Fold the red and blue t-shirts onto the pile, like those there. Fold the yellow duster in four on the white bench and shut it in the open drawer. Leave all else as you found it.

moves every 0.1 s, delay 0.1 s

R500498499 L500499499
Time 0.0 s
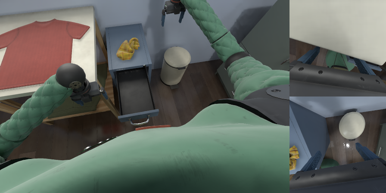C566 R542636443500600500596500528110e616623350 L436644311500600500596500528110e342637243 E484565

E509497
E532490
E564479
E597468
E623459
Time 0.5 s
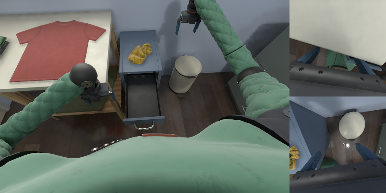C563 R576637432500600500599500512110e633624328 L450645319500600500599500512110e346638268 E493562

E636455
E636455
E624459
E599468
E564479
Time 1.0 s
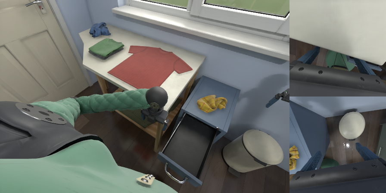C548 R691641321500600500580500440110e660628206 L521649326500600500580500441110e410642360 E537548

hold
hold
hold
hold
hold
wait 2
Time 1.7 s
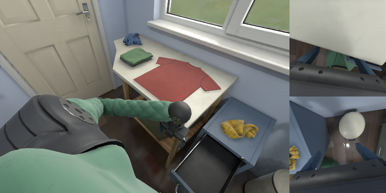C546 R699642298500600500573500432110e656629188 L531650322500600500573500432110e425643369 E543546

R499497500 L499498500
R499494500e500496504 L499495500e501496500
R499491500e500492504 L499491500e500492500
R499487499e500489504 L499488500e500488500
R499484499e499486504 L499485500e501485500
R499481500e500483504 L499482499e501482500
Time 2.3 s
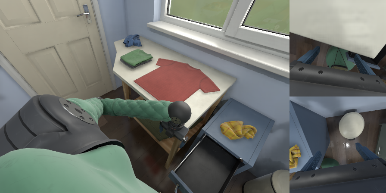C546 R699642298500600500573500432110e656629188 L531650322500600500573500432110e425644369 E543546

R499478500e500480504 L499479499e502480501
R499475500e501479505 L499476500e503480501
R499473500e501478505 L500473500e504479501
R499474500e501478505 L500474500e503478501
R499476500e500479504 L499477500e501478501
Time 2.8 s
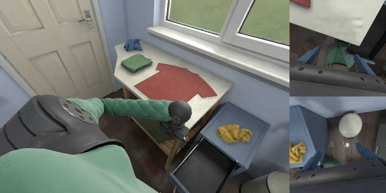C546 R699640298500600500573500432110e656629188 L531648322500600500573500432110e426644369 E543546

R499478499e500480504 L498479500e500479500
R499479499e500481504 L499480500e500480500
R499478500e500480504 L499479500e501480500
R499477500e500479505 L499478500e502479501
R499478500e500480504 L499479499e501480501
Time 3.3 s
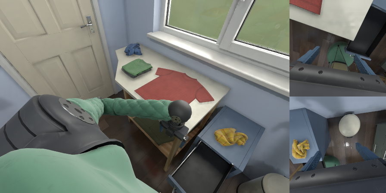C546 R699640298500600500573500432110e656629188 L531648322500600500573500432110e426644369 E543546

R499479500e500481505 L499479499e502480501
R499479500e500481505 L499479500e501481500
R498479499e500480504 L499480500e501480500
R498477499e500480504 L499479500e501480501
R499479500e500481505 L499480500e501480500
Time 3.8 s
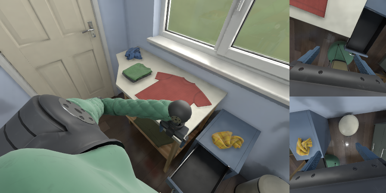C546 R699640298500600500573500432110e656628188 L531648322500600500573500432110e426643369 E543546

R499479500e500481505 L499480499e501481500
R499478500e500480505 L499478499e502479501
R499479500e500480505 L499479500e501479501
R499478500e500479505 L499478500e501479501
R499478499e500479505 L499479500e501480500
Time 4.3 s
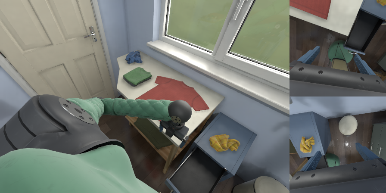C546 R699640298500600500573500432110e656629188 L531648322500600500573500432110e426644369 E543546

R499477499e500479505 L499478500e501480500
R498478500e500479505 L499479499e501479500
R498478500e500479505 L499479499e501479501
R499477499e500479505 L499478500e501479501
R499477499e500479505 L499478500e501479501
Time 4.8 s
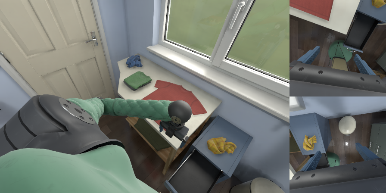C546 R699640298500600500573500432110e656629187 L531648322500600500573500432110e426644369 E543546

R499476500e501479506 L499477500e502479501
R499477500e501479506 L499478500e502479501
R499479500e500480505 L499480499e501479501
R498479500e500480505 L498480499e501479500
R498477499e500480506 L498478500e501480501
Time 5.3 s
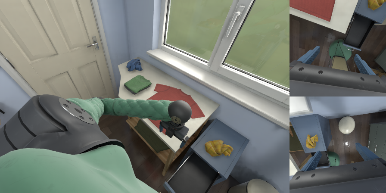C546 R699640298500600500573500432110e656629187 L531649322500600500573500432110e426644369 E543546

R499478499e500480506 L499479500e502480501
R499479500e500480506 L499479500e502480501
R499478500e501479506 L499479500e502480501
R499479500e500480505 L499480499e501480500
R498482499e499481505 L499483499e499480499
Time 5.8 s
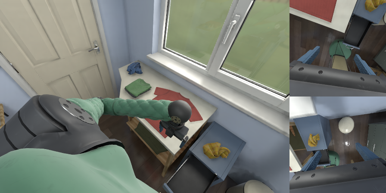C546 R699640298500600500573500432110e656629187 L531648322500600500573500432110e425644369 E543546

R498486499e499484505 L499487500e498482499
R499489500e500488505 L498490500e500487500
R499492500e501494506 L498493499e502494501
hold
hold
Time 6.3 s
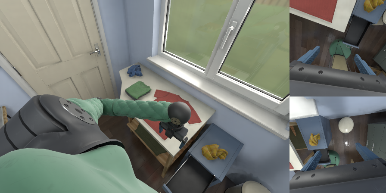C546 R699642298500600500573500432110e656629187 L531650322500600500573500432110e424643369 E543546

hold
hold
hold
E490503
E465510
E432518
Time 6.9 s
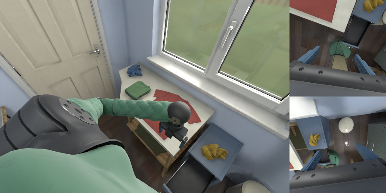C546 R698642300500600500574500432110e656629188 L530650322500600500574500432110e423643368 E543546

E401526
E383531
E382532
E399527
E430519
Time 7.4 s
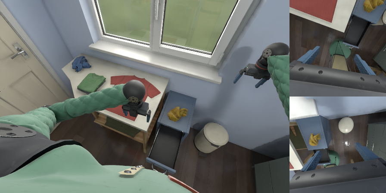C554 R641639389500600500597500476110e657626271 L482647328500600500597500476110e367640317 E514554

hold
hold
hold
hold
hold
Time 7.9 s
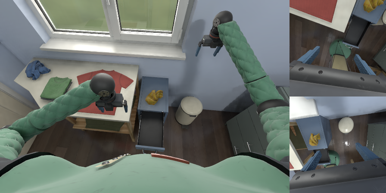C558 R599638420500600500600500500110e643625309 L460646322500600500600500500110e350639283 E500557

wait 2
B500502500
B500508499
B501515498
B501522498
B501530498
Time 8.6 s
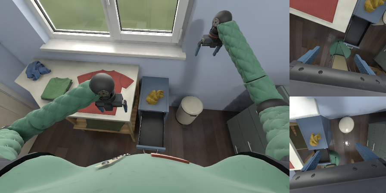C558 R598638420500600500600500500110e641625309 L459646322500600500600500500110e348639283 E500557

B502537497
B503542496
B503548496
L500499500 B502552496
B502556495
